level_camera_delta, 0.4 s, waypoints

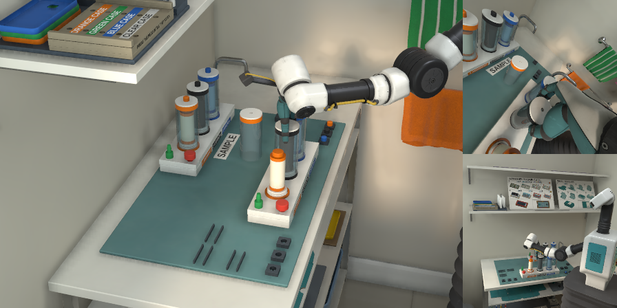R 126 901 1620, -1 100 0, 19 0 98, 54, tips 14 12 125, 24 81 126, 6 81 126, -10 43 56, -22 41 51. Base. Camera 1889, 0 51 86, 100 1 0

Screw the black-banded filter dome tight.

R500500500501430500507t501496500i500504500m500504500r501498504l501498505 B500500500
